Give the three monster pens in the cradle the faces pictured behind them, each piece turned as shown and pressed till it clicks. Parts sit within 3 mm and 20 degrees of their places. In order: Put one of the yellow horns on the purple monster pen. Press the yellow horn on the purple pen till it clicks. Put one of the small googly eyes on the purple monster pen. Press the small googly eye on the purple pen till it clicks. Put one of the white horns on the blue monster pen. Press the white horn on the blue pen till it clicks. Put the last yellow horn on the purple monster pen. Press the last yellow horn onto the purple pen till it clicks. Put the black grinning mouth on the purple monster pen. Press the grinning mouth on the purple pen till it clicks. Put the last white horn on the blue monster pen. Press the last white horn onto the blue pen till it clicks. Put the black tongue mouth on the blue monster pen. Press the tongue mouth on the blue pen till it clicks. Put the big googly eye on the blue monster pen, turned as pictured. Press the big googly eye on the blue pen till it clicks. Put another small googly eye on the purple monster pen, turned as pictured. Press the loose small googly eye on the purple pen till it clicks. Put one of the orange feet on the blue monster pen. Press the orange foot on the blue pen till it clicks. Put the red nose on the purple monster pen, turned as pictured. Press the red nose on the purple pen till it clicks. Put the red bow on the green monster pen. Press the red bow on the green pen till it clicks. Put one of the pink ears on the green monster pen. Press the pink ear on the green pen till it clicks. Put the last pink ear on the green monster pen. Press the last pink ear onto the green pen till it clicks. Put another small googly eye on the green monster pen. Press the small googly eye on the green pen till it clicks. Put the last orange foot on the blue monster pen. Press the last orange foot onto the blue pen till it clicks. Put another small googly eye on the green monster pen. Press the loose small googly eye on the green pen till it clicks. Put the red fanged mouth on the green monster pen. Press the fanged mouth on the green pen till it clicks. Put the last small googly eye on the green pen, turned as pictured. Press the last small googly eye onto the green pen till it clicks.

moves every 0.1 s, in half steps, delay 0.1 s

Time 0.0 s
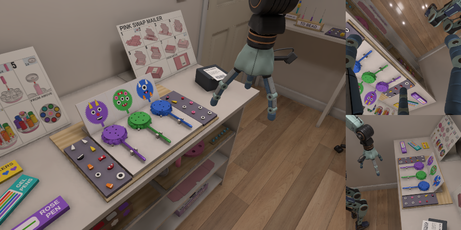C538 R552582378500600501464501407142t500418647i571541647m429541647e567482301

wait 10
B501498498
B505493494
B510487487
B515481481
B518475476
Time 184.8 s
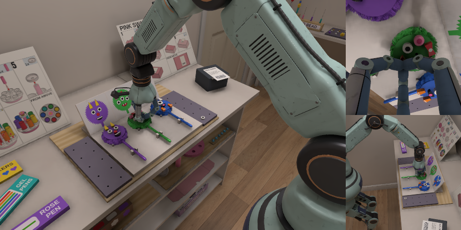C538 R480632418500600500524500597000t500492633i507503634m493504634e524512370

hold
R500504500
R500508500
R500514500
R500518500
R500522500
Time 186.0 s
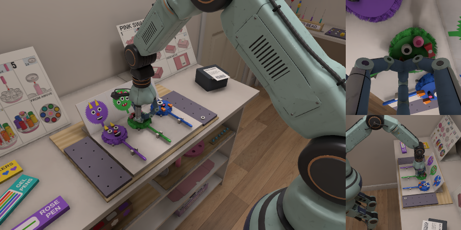C538 R480633418499600501524499597000t500494631i506503631m494503631e524513371

R501512498t500515488i478488479m522488479
R503488499t500503495i491495491m509495491
R524474505t500489500i508505499m492505499
R557470513500498500500t500484503i514509501m486509501
R584482520500496500500t500486504
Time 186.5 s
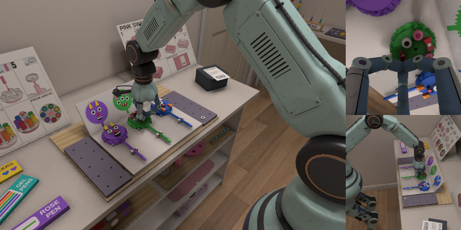C538 R484630419500600500524500597003t500489630i508504630m492504630e526511370

R593494523500494500500t500492501
R597500524t500498500
R597500524499496497500
R598500522499496497500
R596500521500496500500
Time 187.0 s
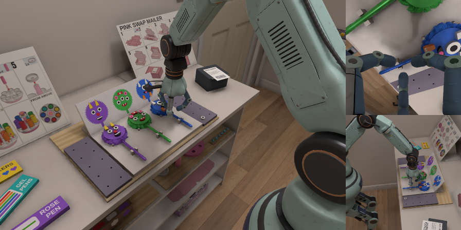C538 R512628426500600500519500598029t500478633i519511633m481511633e540503373

R597502524500496500500
R595508523501496498500
R582520519501496498500
R563534513
R539540510500498500500
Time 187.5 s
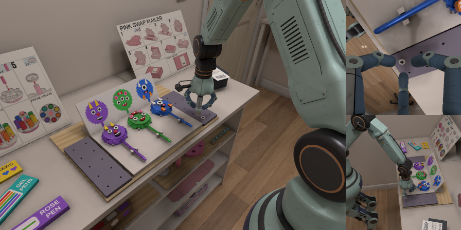C538 R533631431500600500516500599029t500478633i519511633m481511633e548502376

R517536505500498500500
R506524502
R500510500
hold
hold
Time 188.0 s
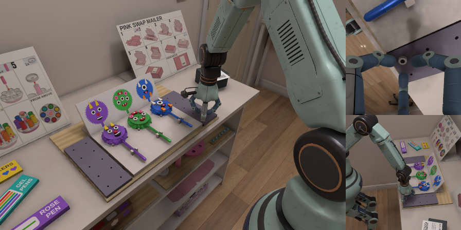C538 R537638432500600500515500599029t500478633i519511633m481511633e549506381

hold
R501510498t500507500i496498500m504497500
R503520499
R503518499i496498500m504497500
R500512500t500504500i496497500m505498500
Rt500504500i496497500m505498500
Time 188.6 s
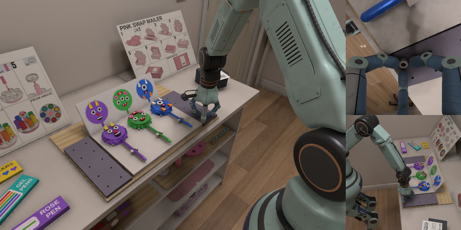C538 R537641432500600500515500599018t500484633i516509633m484509633e549508383

Ri496497500m505498500
Ri495498500m505497500
Rt500501499i499500499m501499499
Rt500503497i496498497m504498496
Rt500504497i496498496m505497496
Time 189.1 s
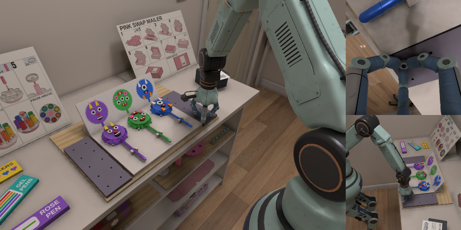C538 R537641432500600500515500599012t500487633i513507633m488507634e549508383

R500500500
R500490500t500503498m504497497
R500476500500498500500
R496458499500494500500i495497497m505498496
R488444498500490500500t500504498m506497496
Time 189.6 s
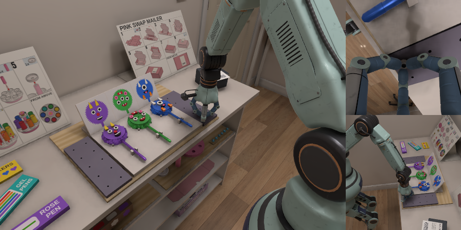C538 R537639431500600500515500599010t500488632i512507632m488506633e549507382

R460446494500482500500t500504497i494497496
R430458491500474500500
R410478487498472499500t500503498i495498497m505498497
R402494486498470499500
R400500486500470500500
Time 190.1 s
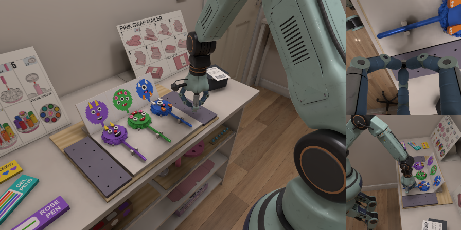C538 R521627429500600500494500600010t500488632i512507632m488507632e543503374

R402500486500470500500
R400500486499470502500
R400502484499470502500
R404502485499472502500
R406500486499472502500i496497497
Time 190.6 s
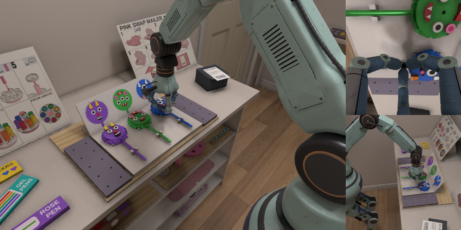C538 R494627425501600500466500594010t500488632i512507632m488507632e531509372

R418500487502476501500
R434502490502480501500
R456506495499486502500
R474510496499490502500
R488508498
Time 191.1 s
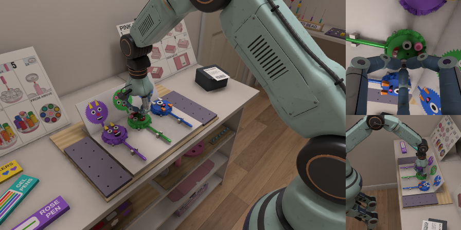C538 R477628422501600500450500586010t500488632i512507632m489507632e524514371

hold
hold
hold
R498508499
R497514497
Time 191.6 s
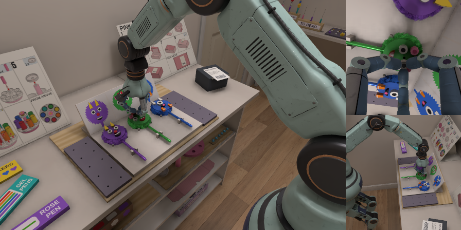C538 R475629422500600500448500585010t500488632i512507632m489507632e523515371

R498514499
R501512503
R501510503
R502508501
R500504500
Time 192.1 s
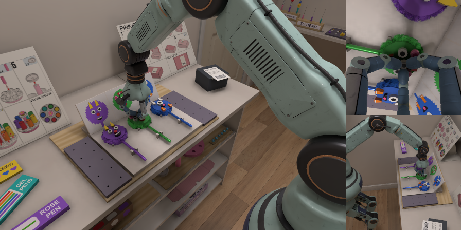C538 R475633422500600500448500585010t500488632i512507632m489507632e522517372

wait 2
Rt500502499i496498498m504498498
Rt500501499i499499499m501499499
Rt500499500i501501500m499501500
Rt500497500i503502500m497502500
hold
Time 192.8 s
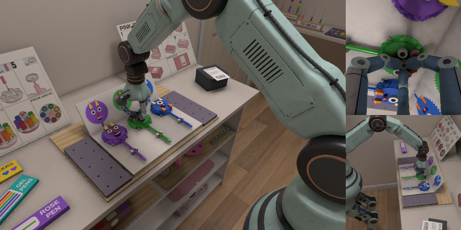C538 R475633422500600500448500585011t500487632i513507632m488507632e522517372

Rt500497500i501501500m498501500
hold
R500498500
R500494500
hold
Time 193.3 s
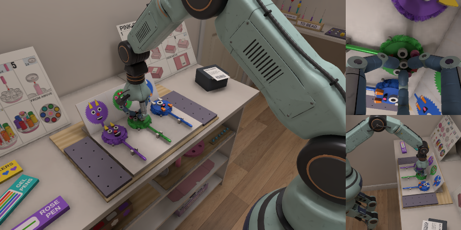C538 R475632422500600500448500585017t500484633i514508632m486508632e522517372

hold
hold
Rt500505500i496498500m504498500
hold
Rt500505500m504498500
Rt500505500i496498500m504497500
